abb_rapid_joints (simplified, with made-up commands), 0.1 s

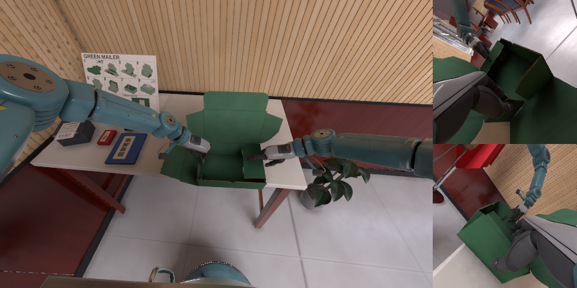R joints 85 44 -115 78 -14 38 63, 507 -156 840, 18 34 -92, -5 94 33, 42, tips 16 17 124, 11 105 121, 6 44 71. L joints 104 20 -140 81 -11 16 82, 533 82 836, 22 0 -98, -1 100 0, 0, tips 15 -41 123, 17 -51 125, 6 -45 63. Torso joints 305. Base. Head 3 49. Camera 144 3 1359, 66 3 -75, 5 -100 0
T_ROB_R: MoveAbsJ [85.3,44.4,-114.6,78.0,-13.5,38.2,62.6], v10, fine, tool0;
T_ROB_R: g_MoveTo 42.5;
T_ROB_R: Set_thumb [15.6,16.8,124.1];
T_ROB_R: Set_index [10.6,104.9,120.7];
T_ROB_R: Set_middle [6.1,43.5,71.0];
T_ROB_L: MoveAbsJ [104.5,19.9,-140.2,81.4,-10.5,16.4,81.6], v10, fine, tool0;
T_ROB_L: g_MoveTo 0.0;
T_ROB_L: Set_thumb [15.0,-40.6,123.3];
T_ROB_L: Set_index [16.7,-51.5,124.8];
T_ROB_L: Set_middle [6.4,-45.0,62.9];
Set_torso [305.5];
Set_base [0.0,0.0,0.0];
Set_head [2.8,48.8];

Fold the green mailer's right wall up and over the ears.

T_ROB_R: MoveAbsJ [87.2,42.0,-119.2,78.4,-16.7,33.9,66.5], v200, fine, tool0;
T_ROB_R: g_MoveTo 25.2;
T_ROB_R: Set_thumb [15.6,20.7,124.1];
T_ROB_R: Set_index [15.6,76.8,125.8];
T_ROB_R: Set_middle [6.1,43.5,70.1];
T_ROB_L: MoveAbsJ [104.2,19.7,-140.2,80.9,-10.5,17.0,81.6], v50, fine, tool0;
T_ROB_L: Set_thumb [23.5,-76.8,102.2];
T_ROB_L: Set_index [24.7,-15.9,101.6];
T_ROB_L: Set_middle [6.4,-45.0,62.8];
Set_torso [304.3];
Set_head [2.8,48.7];
